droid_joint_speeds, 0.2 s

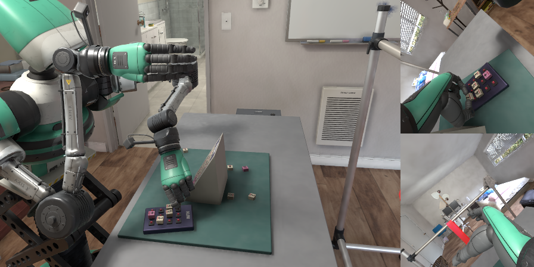R joints 64 1 -25 133 5 -91 99, 498 8 440, 55 83 -13, 84 -53 15, 96, tips 15 -12 123, 21 106 124, 4 106 125, -13 107 122, -28 104 102. L joints 104 38 -98 117 60 -53 25, 488 -10 51, 21 12 -97, -49 87 0, 5, tips 18 -32 107, 19 -60 108, 6 -45 65, -10 -42 57, -22 -41 52. Torso joints 175. Camera 837 -592 575, -39 81 -43, 91 42 -4

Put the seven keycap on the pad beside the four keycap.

[0.00, 0.00, 0.00, 0.00, 0.00, 0.00, 0.00, 0.00, 0.000, 0.000, 0.000, 0.000, 0.000, 0.000, 0.000, 0.000, 0.000, 0.000, 0.000, 0.000, 0.000, 0.000, 0.000, 0.00, -0.10, 0.00, -0.11, 0.11, -0.13, 0.07, 1.00, 0.000, 0.000, 0.000, 0.000, 0.000, 0.000, 0.000, 0.000, 0.000, 0.000, 0.000, 0.000, 0.000, 0.000, 0.000, 0.000]
